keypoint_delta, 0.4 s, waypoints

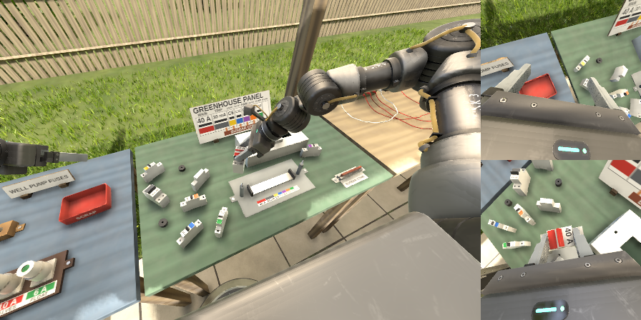R 0 425 405, -62 77 11, 17 0 99, 44. L -482 348 320, 9 77 63, 99 0 -14, 110. Base. Head -20 49. Camera 1453, 0 75 66, 100 0 0

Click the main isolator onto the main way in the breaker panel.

R556532502534500439478500416 L500500500
